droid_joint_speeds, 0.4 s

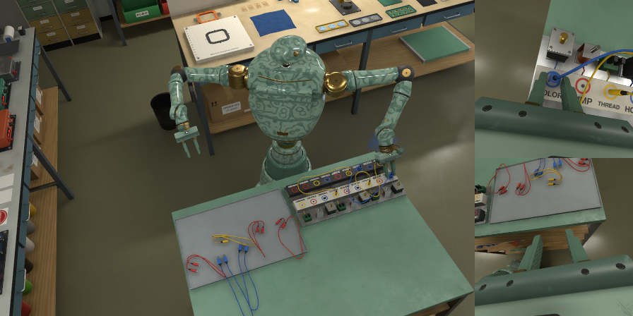R joints 97 92 -92 116 -92 55 -31, 461 -379 242, 57 41 -71, 58 -82 -1, 40. L joints 66 110 -104 125 36 -43 98, 296 554 61, 49 28 -82, 51 -86 1, 25. Torso joints 388. Base. Camera 1559 231 1640, -60 -22 -77, -23 97 -9

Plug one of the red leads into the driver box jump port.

[0.00, 0.00, 0.00, 0.00, 0.00, 0.00, 0.00, 0.64, -0.02, 0.06, 0.04, 0.07, 0.04, -0.02, -0.03, 0.64, 0.000, 0.000, 0.000, 0.000]
